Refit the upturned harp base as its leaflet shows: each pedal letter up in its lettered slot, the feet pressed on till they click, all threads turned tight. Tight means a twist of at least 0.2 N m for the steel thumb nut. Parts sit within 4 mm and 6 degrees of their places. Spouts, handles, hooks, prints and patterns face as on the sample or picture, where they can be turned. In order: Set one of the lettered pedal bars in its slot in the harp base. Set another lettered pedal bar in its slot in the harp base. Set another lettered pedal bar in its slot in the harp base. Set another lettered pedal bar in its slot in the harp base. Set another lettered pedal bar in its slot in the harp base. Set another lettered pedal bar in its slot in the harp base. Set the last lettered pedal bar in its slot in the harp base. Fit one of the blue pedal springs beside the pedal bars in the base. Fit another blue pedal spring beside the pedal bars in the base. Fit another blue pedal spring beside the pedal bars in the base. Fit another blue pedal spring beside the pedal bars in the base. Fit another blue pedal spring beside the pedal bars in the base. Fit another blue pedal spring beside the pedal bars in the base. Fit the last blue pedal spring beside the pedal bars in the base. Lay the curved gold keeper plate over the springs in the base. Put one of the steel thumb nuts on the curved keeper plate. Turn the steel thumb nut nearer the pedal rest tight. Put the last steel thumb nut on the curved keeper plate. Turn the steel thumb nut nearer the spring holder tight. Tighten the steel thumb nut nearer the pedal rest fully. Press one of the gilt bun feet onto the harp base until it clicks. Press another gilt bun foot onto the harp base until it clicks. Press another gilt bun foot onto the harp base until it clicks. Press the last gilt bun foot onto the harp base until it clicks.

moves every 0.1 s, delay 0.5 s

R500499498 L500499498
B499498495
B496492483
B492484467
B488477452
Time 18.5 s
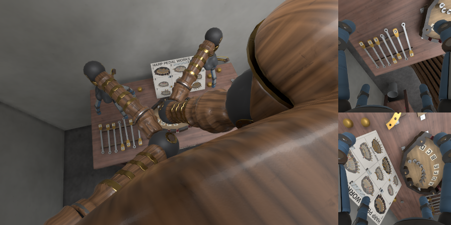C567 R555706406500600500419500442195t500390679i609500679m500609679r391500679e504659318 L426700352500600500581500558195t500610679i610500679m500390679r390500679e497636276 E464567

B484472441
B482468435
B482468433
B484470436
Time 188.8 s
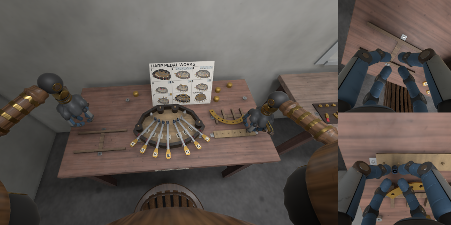C558 R629718361500600500424500566028t500476679i524500679m500524679r476500679e658618264 L387684355500600500522500598027t500523679i523500679m500477678r476500679e342611261 E496558

R499511499
R500508499
hold
hold
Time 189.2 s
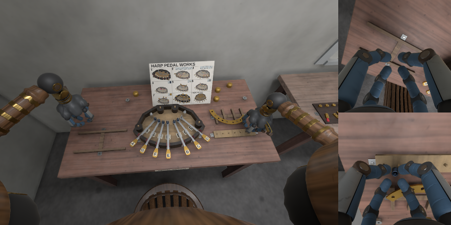C558 R629721361500600499424500566028t500476679i524500679m500524679r476500679e657619265 L387684355500600500522500598027t500523679i523500679m500477678r476500679e341611261 E496558

Rt500503500i501500500m500497500r502500500
Rt500505500m500495500r504500500
Rt500505500r505500500
Rt500505500m500495500r505500500
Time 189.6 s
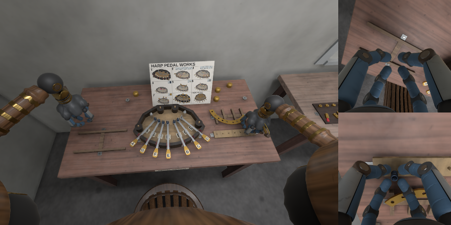C558 R629725361500600500425500566028t500476679i524500678m500524679r476500679e656622265 L387684355500600500522500598027t500523679i523500679m500477678r476500679e342611261 E496558

Rt500505500i501500501m500495500r505500500
Rt500505500m500495500r505500500
Rm500497500r505500500
Rt500500499m500499499r503500500
Rt500504497i495500498m500493496r504499497
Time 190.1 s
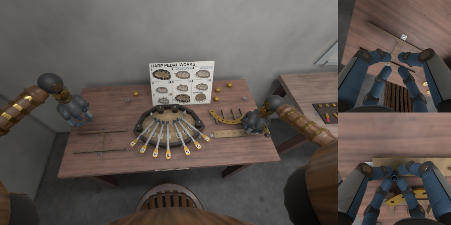C558 R629725361500600500425500566019t500481679i525500678m500520679r480500679e656622265 L387684355500600500522500598027t500523679i523500679m500477678r476500679e342611261 E496558

Rt500505497i493500497m500491495r505499496
Ri495500498m499493497r503499497
Rr503500498
Ri496499498
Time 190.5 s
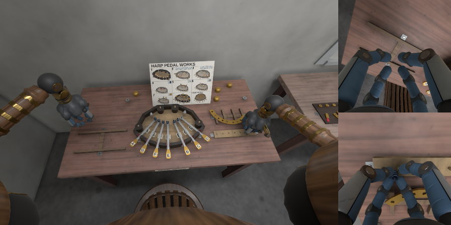C558 R629725361500600500425500566013t500484680i525500679m500517680r484501680e656622265 L387684355500600500522500598027t500523679i523500679m500477678r476500679e342611261 E496558

hold
Rm498493496
R500498499
R500492500
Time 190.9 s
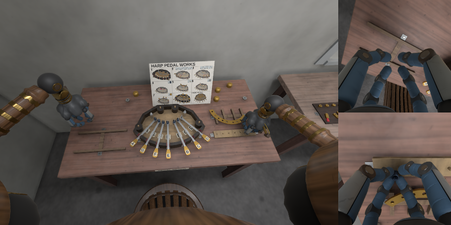C558 R629725361500600500424500566012t500484679i524501678m501516679r485500678e656622265 L387684355500600500522500598027t500523679i523500679m500477678r476500679e342611261 E496558

R496485500500499499500
R482481502500495500500t500504498i499500500m498495497r502499499
R466481504500492500500
R456483506500491500500
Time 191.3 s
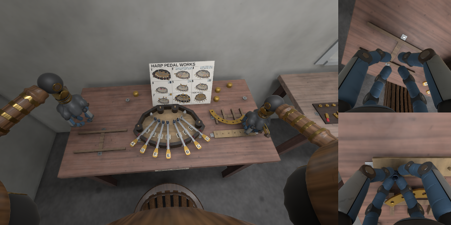C558 R629725361500600500425500566012t500484679i523500678m501516679r485501678e656622265 L387684355500600500522500598027t500523679i523500679m500477678r476500679e342611261 E496558

R451485507500492500500e495499526
R450487507500493500500
R450488507500492500500
R450488506500491500500
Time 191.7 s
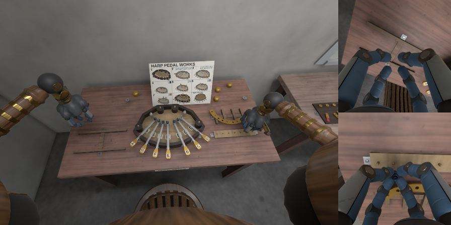C558 R623719362500600500421500562012t500484679i520500677m500516679r485500678e656620266 L387684355500600500522500598027t500523679i523500679m500477678r476500679e341611261 E496558

R451488506500491501500
R451488507500490501500
R451489507500489500500
R450489507500490500500e482499538
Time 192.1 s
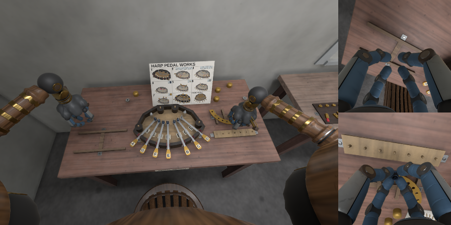C558 R603713365501600500415500552012t500484679i521500677m500516679r485500678e655619275 L387684355500600500522500598027t500523679i523500679m500477678r476500679e342611261 E496558

R450488507500490500500
R451488507500490500500
R451488506500490501500
R451488506500491501500
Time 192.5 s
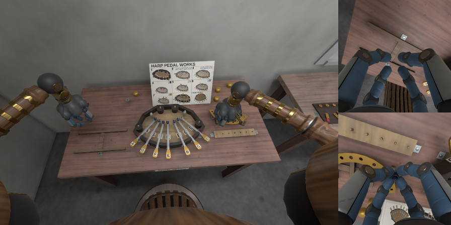C558 R581708368500600500408500539012t500484679i521500677m500516679r485500678e649621288 L387684355500600500522500598027t500523679i523500679m500477678r476500679e342611261 E496558

R452489506500492500500t501505498m499494498r501499500
R451491507500492500500e468498536
R451493507500491501500e466497534
R453497506501490501500e466498530
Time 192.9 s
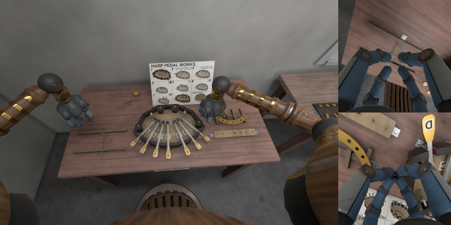C558 R559703371501600500403501524012t500484679i521500677m500516679r485500678e641621304 L387684355500600500522500598027t500523679i523500679m500477678r476500679e342611261 E496558

R459503505501489501500
R475509503500492500500m500493496r503500498
R490513501t501505497i499500499m500492496r504500498
R499509499501500501500r503500499
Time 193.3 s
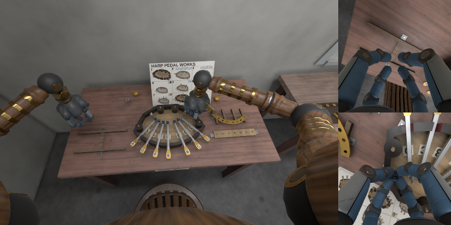C558 R537698375501600500401501511012t500485679i521500677m500516680r484500679e628621320 L387684355500600500522500598027t500523679i523500679m500477678r476500679e342611261 E496558

Rt501504498i501500500m499494497r501500500
R502499499t501504498i501500501
Rt501504498
Rt501504498
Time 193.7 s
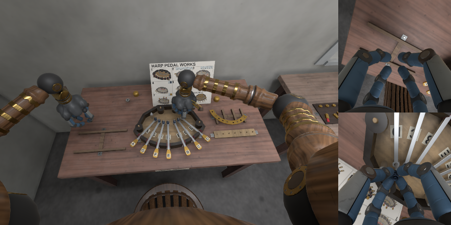C558 R523701377502600499400502498012t500485679i521500677m500516679r485500678e615620330 L387684355500600500522500598027t500523679i523500679m500477678r476500679e342611260 E496558

hold
R501501498
R502502497
R502504498
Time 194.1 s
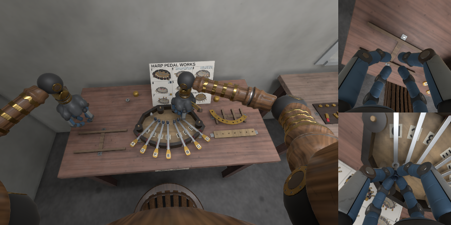C558 R522703377501600500400501498012t500484679i521500677m501516679r485500679e614622330 L387684355500600500522500598027t500523679i523500679m500477678r476500679e342611260 E496558

R501505499
R501508499
R501512499
R501515499
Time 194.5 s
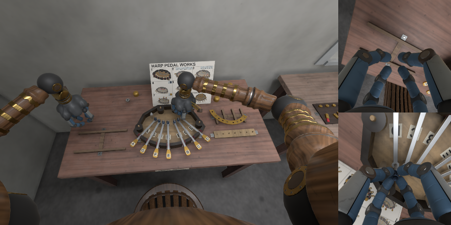C558 R522703377501600500400501498012t500484679i521500677m501516679r485500679e614622329 L387684355500600500522500598027t500523679i523500679m500477678r476500679e342611260 E496558

R501514499
R501510499
R501505499
hold
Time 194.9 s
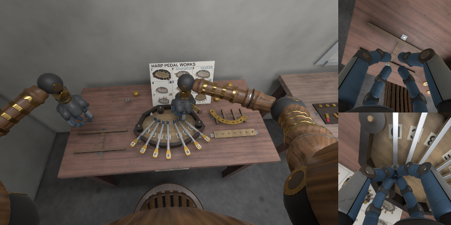C558 R522706376501600500400501498012t500484679i521500677m501516679r485500679e614623329 L387684355500600500522500598027t500523679i523500679m500477678r476500679e342611260 E496558

hold
Rt500502499m499497499
Rt500501500m500499500r501500500
Rt500499500i501500500m500501500r499500500
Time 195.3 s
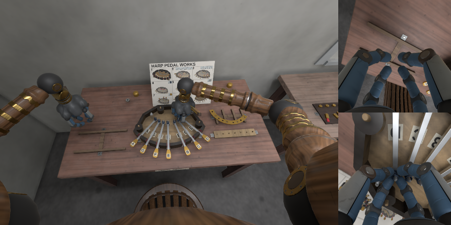C558 R522712376501600500400501498012t500484679i521500677m501516679r485500679e613626328 L387684355500600500522500598027t500523679i523500679m500477678r476500679e342611260 E496558

Rt500498500i502500500m500502500r498500500
Rt500497500i503500500m500502500r497500500
Rt500497500i504500500m500503500r496500500
Rt500496500m500505500r495500500
Ri502500501m500504499
Ri500500501
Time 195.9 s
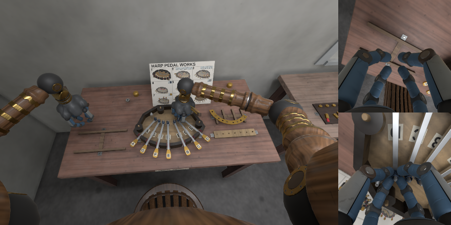C558 R522712376501600500400501498014t500483680i521500677m501517680r484500679e613626328 L387684355500600500522500598027t500523679i523500679m500477678r476500679e342611260 E496558

Ri499500501
R501495499i497500501m499500500
R501488499
R504479500i497500500
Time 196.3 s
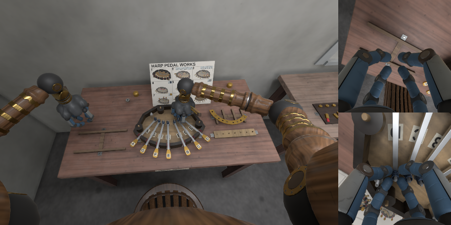C558 R522712376501600500400501498022t500479679i525500677m501521680r480500679e613626327 L387684355500600500522500598027t500523679i523500679m500477678r476500679e342611260 E496558

R509471502e509485506
R518471505i499500500
R529479509
R531489509
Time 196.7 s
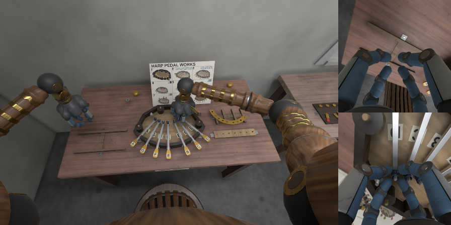C558 R522711376501600500400501498025t500478679i524500679m500522679r478500679e613626327 L387684355500600500522500598027t500523679i523500679m500477678r476500679e342611260 E496558

R525497507
R515501504
hold
hold
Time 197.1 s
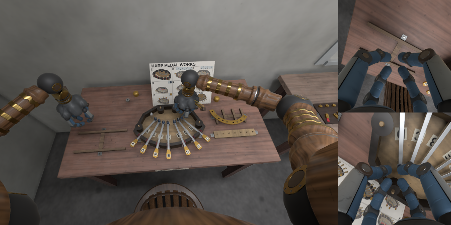C558 R528699378501600501400501498024t500478679i522500679m500522679r478500679e618620329 L387684355500600500522500598027t500523679i523500679m500477678r476500679e342611260 E496558

hold
hold
hold
R502499499t500499500i501500500r499500501
